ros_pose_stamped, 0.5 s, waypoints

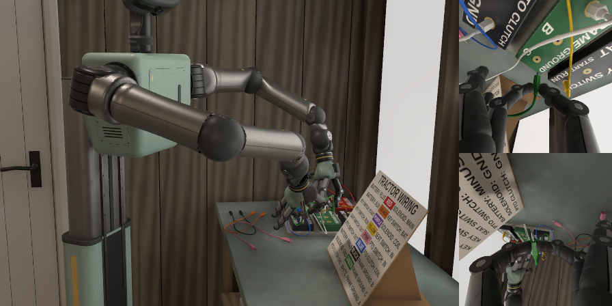R 489 202 147, 1 64 -77, -91 -32 -27, 6, tips 0 -15 129, 23 94 137, 0 9 132, -23 92 138. L 517 476 109, 28 -27 -92, 52 85 -9, 4, tips 0 13 144, 23 -78 145, 0 -9 146, -23 -77 145. Base. Camera 825 -1216 606, -37 91 -19, 92 38 1
right_pose: {position: {x: 0.4887, y: 0.2022, z: 0.1465}, orientation: {x: -0.791, y: 0.508, z: 0.182, w: 0.289}}
right_gripper: {position: 0.0056}
right_thumb: {thumb_x: 0.0000, thumb_y: -0.0146, thumb_z: 0.1286}
right_index: {index_x: 0.0230, index_y: 0.0938, index_z: 0.1366}
right_middle: {middle_x: 0.0000, middle_y: 0.0087, middle_z: 0.1315}
right_ring: {ring_x: -0.0230, ring_y: 0.0923, ring_z: 0.1377}
left_pose: {position: {x: 0.5170, y: 0.4759, z: 0.1089}, orientation: {x: 0.259, y: 0.946, z: -0.094, w: 0.172}}
left_gripper: {position: 0.0041}
left_thumb: {thumb_x: 0.0000, thumb_y: 0.0127, thumb_z: 0.1438}
left_index: {index_x: 0.0230, index_y: -0.0781, index_z: 0.1450}
left_middle: {middle_x: 0.0000, middle_y: -0.0091, middle_z: 0.1458}
left_ring: {ring_x: -0.0230, ring_y: -0.0773, ring_z: 0.1450}
base: {forward: 0.0000, left: 0.0000, turn_left: 0.000}

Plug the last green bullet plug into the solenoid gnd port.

right_pose: {position: {x: 0.4881, y: 0.2025, z: 0.1470}, orientation: {x: -0.791, y: 0.508, z: 0.181, w: 0.290}}
right_gripper: {position: 0.0020}
right_thumb: {thumb_x: 0.0000, thumb_y: -0.0135, thumb_z: 0.1277}
right_index: {index_x: 0.0230, index_y: 0.0977, index_z: 0.1339}
right_middle: {middle_x: 0.0000, middle_y: 0.0066, middle_z: 0.1305}
right_ring: {ring_x: -0.0230, ring_y: 0.0976, ring_z: 0.1332}
left_pose: {position: {x: 0.5167, y: 0.4751, z: 0.1047}, orientation: {x: 0.260, y: 0.945, z: -0.092, w: 0.174}}
left_gripper: {position: 0.0000}
left_thumb: {thumb_x: 0.0000, thumb_y: -0.0131, thumb_z: 0.1298}
left_index: {index_x: 0.0230, index_y: -0.0778, index_z: 0.1452}
left_middle: {middle_x: 0.0000, middle_y: 0.0283, middle_z: 0.1195}
left_ring: {ring_x: -0.0230, ring_y: -0.0780, ring_z: 0.1451}
base: {forward: 0.0000, left: -0.0001, turn_left: 0.000}
